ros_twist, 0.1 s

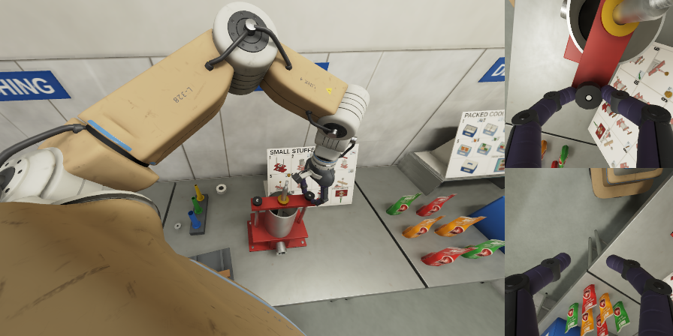R 292 -302 401, 0 0 -100, 17 99 0, 40, tips 0 -29 146, 0 28 146. L 437 119 285, 2 1 -100, 37 93 1, 25, tips 0 21 146, 0 -21 146. Base. Head 40 45. Camera 78 51 731, 53 46 -71, 65 -76 0

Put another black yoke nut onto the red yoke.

right_twist: {linear: {x: 0.000, y: 0.000, z: 0.000}, angular: {x: 0.00, y: 0.00, z: 0.00}}
right_gripper: {position: 0.040}
right_thumb: {thumb_x: 0.000, thumb_y: 0.000, thumb_z: 0.000}
right_index: {index_x: 0.000, index_y: 0.000, index_z: 0.000}
left_twist: {linear: {x: -0.004, y: -0.002, z: -0.002}, angular: {x: -0.03, y: -0.03, z: -1.89}}
left_gripper: {position: 0.010}
left_thumb: {thumb_x: 0.000, thumb_y: 0.000, thumb_z: 0.000}
left_index: {index_x: 0.000, index_y: 0.000, index_z: 0.000}
cmd_vel: {linear: {x: 0.000, y: 0.000}, angular: {z: 0.00}}
head: {pan: 0.00, tilt: 0.00}
